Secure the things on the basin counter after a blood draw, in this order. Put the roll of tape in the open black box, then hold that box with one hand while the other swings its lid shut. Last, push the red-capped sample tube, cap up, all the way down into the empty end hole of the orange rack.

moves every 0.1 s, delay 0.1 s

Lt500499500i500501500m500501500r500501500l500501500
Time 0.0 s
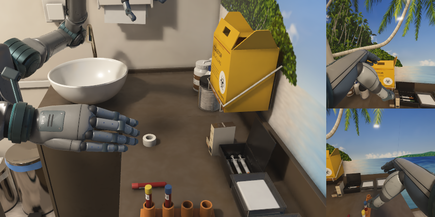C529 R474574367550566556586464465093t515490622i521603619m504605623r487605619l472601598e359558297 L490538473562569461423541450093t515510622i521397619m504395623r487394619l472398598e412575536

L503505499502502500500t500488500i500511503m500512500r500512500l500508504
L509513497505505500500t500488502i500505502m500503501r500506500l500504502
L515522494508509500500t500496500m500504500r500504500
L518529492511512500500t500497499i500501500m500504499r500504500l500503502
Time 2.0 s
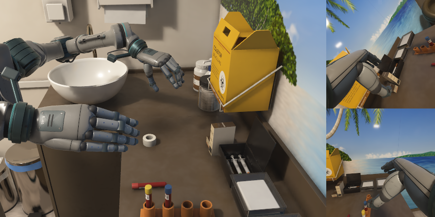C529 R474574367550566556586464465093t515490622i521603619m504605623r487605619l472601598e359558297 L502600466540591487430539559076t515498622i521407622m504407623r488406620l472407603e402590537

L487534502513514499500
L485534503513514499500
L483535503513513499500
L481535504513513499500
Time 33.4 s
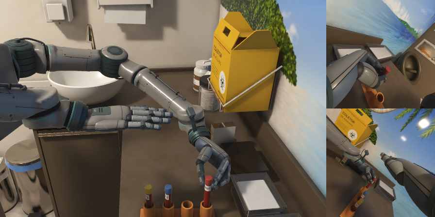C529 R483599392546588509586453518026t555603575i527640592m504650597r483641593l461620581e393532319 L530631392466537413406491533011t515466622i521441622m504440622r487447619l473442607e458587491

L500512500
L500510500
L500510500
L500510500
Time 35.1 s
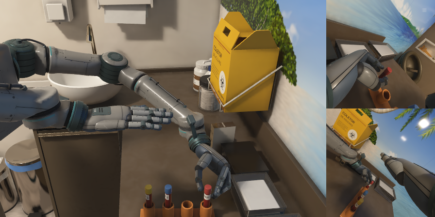C529 R483599392546588509586453518026t555603575i527640592m504650597r483641593l461620581e393532319 L532635396466538414406491533040t516480622i521424624m504426622r487429620l472427608e457591491

L511469528510500496500r500490500l500491499
L510468526512500495500
L510469523513500495500
L507476517511501496500
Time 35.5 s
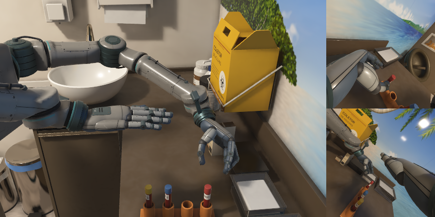C529 R483599392546588509586453518026t555603575i527640592m504650597r483641593l461620581e393532319 L536624406469551420405492531050t515485622i521420623m504420623r487420620l472418606e457580496

L505483512508501497500
L503492507
hold
hold
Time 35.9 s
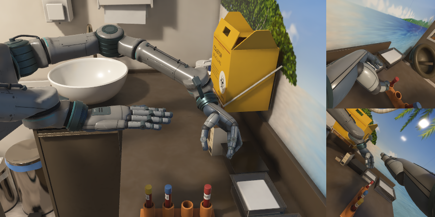C529 R483599392546588509586453518026t555603575i527640592m504650597r483641593l461620581e393532319 L537618411471559425405492531050t515485622i521420623m504420623r487420620l472418606e456571497

hold
hold
hold
hold
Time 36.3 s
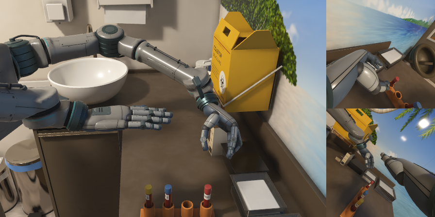C529 R483599392546588509586453518026t555603575i527640592m504650597r483641593l461620581e393532319 L537618411471559425405492531050t515485622i521420623m504420623r487420620l472418606e456571497

hold
hold
hold
hold
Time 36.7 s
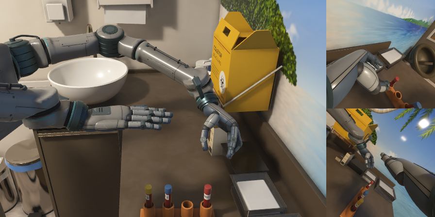C529 R483599392546588509586453518026t555603575i527640592m504650597r483641593l461620581e393532319 L537618411471559425405492531050t515485622i521420623m504420623r487420620l472418606e456571497

hold
hold
hold
hold
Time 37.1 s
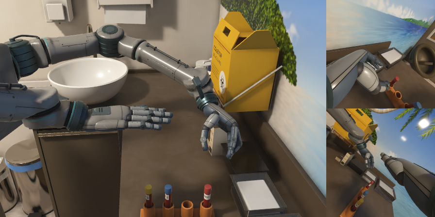C529 R483599392546588509586453518026t555603575i527640592m504650597r483641593l461620581e393532319 L537618411471559425405492531050t515485622i521420623m504420623r487420620l472418606e456571497

hold
hold
hold
hold
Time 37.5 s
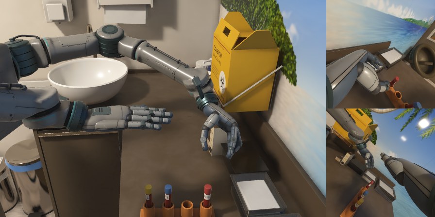C529 R483599392546588509586453518026t555603575i527640592m504650597r483641593l461620581e393532319 L537618411471559425405492531050t515485622i521420623m504420623r487420620l472418606e456571497

done
